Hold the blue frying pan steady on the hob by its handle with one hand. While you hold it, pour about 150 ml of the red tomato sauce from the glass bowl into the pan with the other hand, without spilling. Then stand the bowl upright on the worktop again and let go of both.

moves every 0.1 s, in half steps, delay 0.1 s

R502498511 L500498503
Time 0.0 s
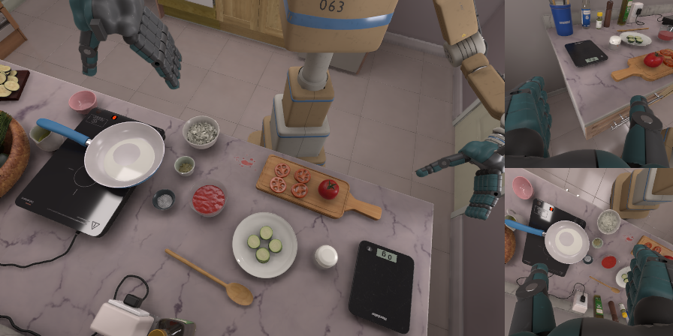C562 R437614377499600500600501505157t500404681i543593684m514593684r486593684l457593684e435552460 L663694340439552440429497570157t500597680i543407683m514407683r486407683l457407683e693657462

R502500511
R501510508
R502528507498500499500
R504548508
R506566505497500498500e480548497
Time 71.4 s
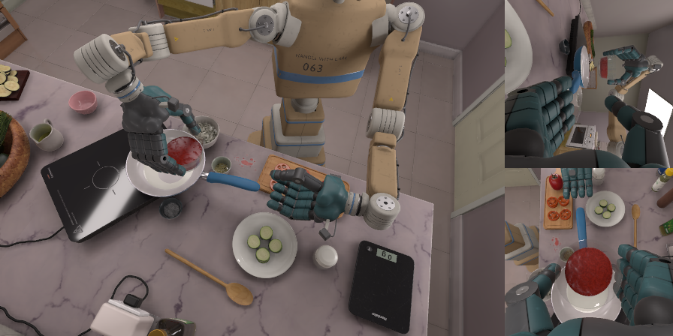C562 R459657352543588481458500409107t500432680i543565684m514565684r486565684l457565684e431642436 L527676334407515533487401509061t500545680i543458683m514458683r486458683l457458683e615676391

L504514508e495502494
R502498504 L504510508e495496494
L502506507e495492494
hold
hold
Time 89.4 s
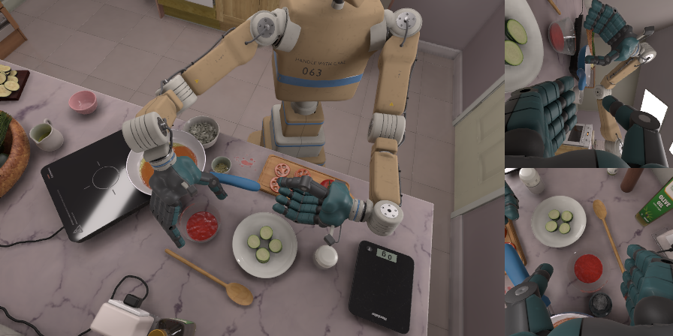C562 R469683316531588465426500433141t500415680i543582683m514582683r486582683l457582683e449669410 L532681332407513534488401505052t500540680i543462683m514462683r486462683l457462683e617680390

hold
hold
hold
L504492508
R502498504e512500491 L504486508e495472494
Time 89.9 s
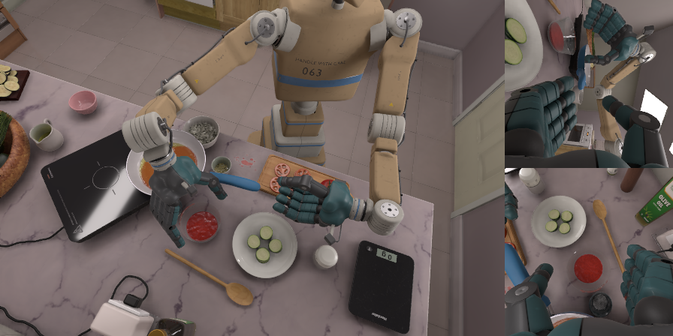C562 R469683316531588465426500433141t500415680i543582683m514582683r486582683l457582683e449669410 L532681333407513534488401504052t500540680i543462683m514462683r486462683l457462683e618681390

Re512498491 L502482507e495462494
Re512496494 L502480507e495458494
R502498504e512494494 L504478508e495456494
Re512492494 L504474508e495452494
Re514490495 L502470507e495446494
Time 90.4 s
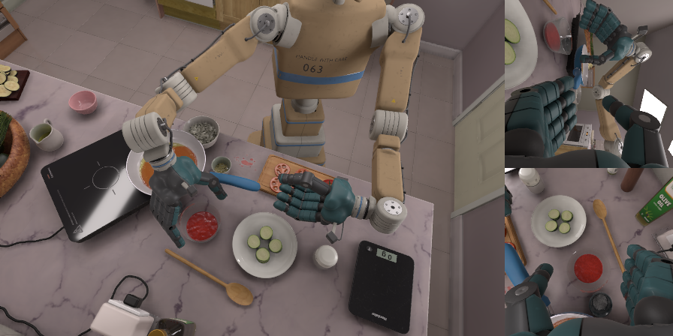C562 R469683316531588465426500433141t500415680i543582683m514582683r486582683l457582683e449668411 L532676333407513534488401505052t500540680i543462683m514462683r486462683l457462683e618677390

Re512490497 L502466507e493442492
Re512488497 L502462507e493438492
Re514486498 L504460508e494436495
Re514484498 L504458508e494434495
Re514484498 L503458510e494432495
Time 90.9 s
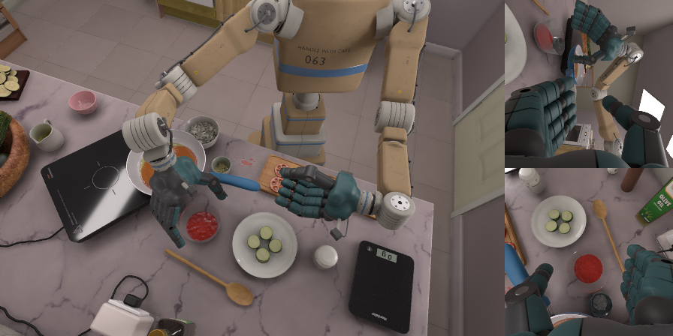C562 R469683316531588465426500433141t500415680i543582683m514582683r486582683l457582683e449664413 L532667332407513534488401505052t500540680i543462683m514462683r486462683l457462683e617667390

Re514484498 L503456510e492430494
Re516482499 L503452510e492428494
Re516482499 L504452508e493428492
Re515482496 L504452508e493430492
Re515482496 L504452508e493432492
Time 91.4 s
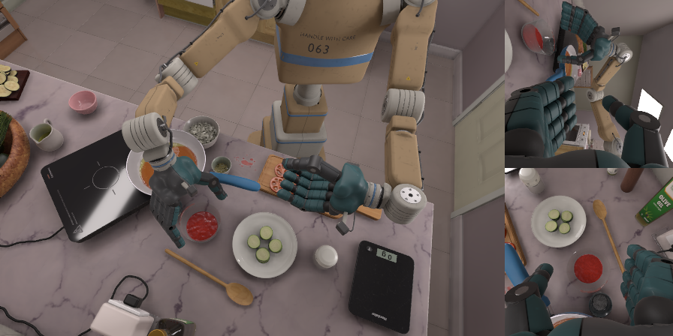C562 R469684316531588465426500433141t500415680i543582683m514582683r486582683l457582683e450659416 L532656332407513534488401505052t500540680i543462683m514462683r486462683l457462683e617653391

Re515482496 L503450510e493432492
Re516480495 L504452511e492434494
Re518480496 L504454511e494432495
Re518478496 L504454511e492430494
Re518478496 L503456510e492428494
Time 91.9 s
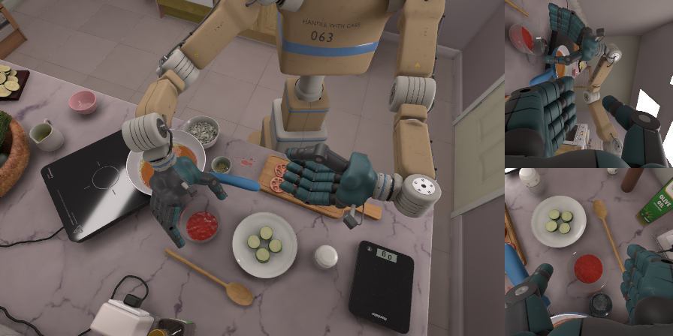C562 R469684316531588465426500433141t500415680i543582683m514582683r486582683l457582683e452653418 L532644332407513534488401505052t500540680i543462683m514462683r486462683l457462683e617641391

Re519478494 L503458510e492428494
R502494504e519476494 L503460510e492430494
Re518476493 L504462511e492432494
Re519480492 L504464511e492438494
Re517482490 L504468511e493444492
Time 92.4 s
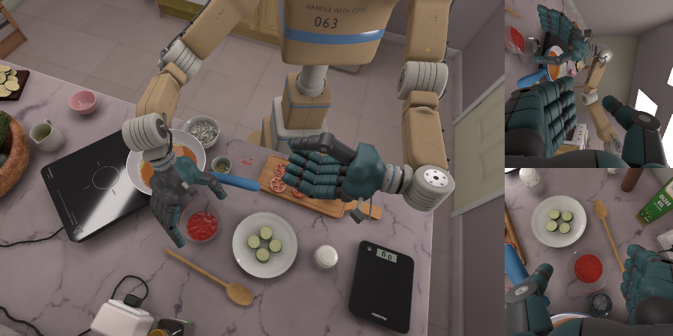C562 R469684316531588465426500433141t500415680i543582683m514582683r486582683l457582683e454647420 L532635332407513534488401505052t500540680i543462683m514462683r486462683l457462683e617629391

Re516486489 L504472511e493450492
Re514486488 L503474512e493454492
R502494504 L503478512e493460492
L504480511e493460492
L504486511e493464492
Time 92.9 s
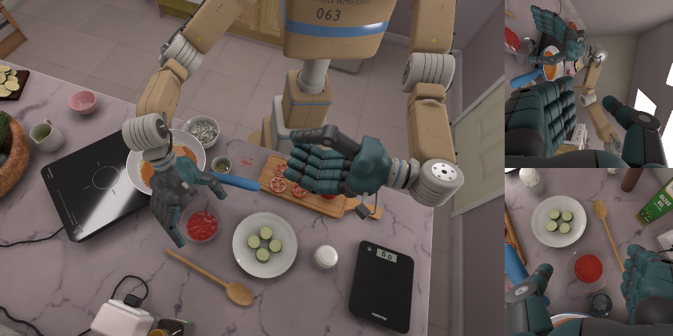C562 R469684316531588465426500433141t500415680i543582683m514582683r486582683l457582683e455643421 L532628332407513534488401505052t500540680i543462683m514462683r486462683l457462683e617622391

R503492502 L504488511
hold
hold
hold
R504488508500498500500t500506500i500494500m500494500r500494500l500494500 L512498511498500499500
